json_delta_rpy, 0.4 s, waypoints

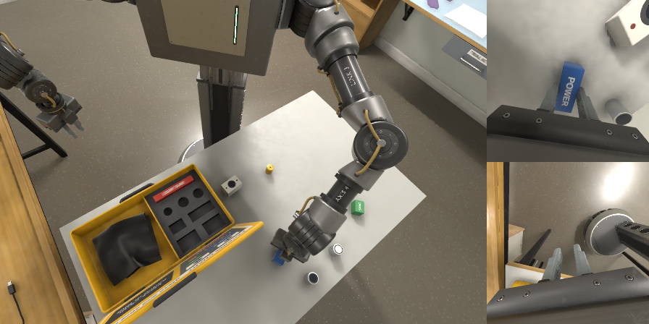R 319 -421 149, 0 0 -100, -97 25 0, 24. L 567 339 36, 0 0 -100, 36 93 0, 34. Camera 720 153 875, -48 0 -88, -15 98 9

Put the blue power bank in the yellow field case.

{"right": {"position": {"x": -0.3, "y": -0.1, "z": 0.1}}, "left": {"position": {"x": -1.9, "y": 0.3, "z": 22.8}, "rotation": {"roll": 0.0, "pitch": 0.0, "yaw": 0.2}, "grip": 0.00}}
